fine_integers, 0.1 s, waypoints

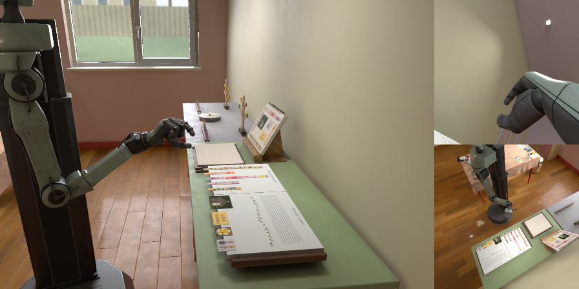R 222 514 181, 80 55 -25, 15 22 96, 16, tips 20 31 149, 21 80 150, 8 52 90, -13 48 80. Base. Camera 1277 164 559, -86 38 -34, 40 92 1
22156,51398,18053,8766,18944,13940,1595,1981,3121,14909,2067,8015,14956,823,5238,8960,-1333,4823,7988,0,0,0

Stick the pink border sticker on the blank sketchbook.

22154,51406,16950,8753,18960,13983,1599,1990,3123,14914,2054,8052,14961,814,5234,8896,-1332,4823,7999,-26,0,0
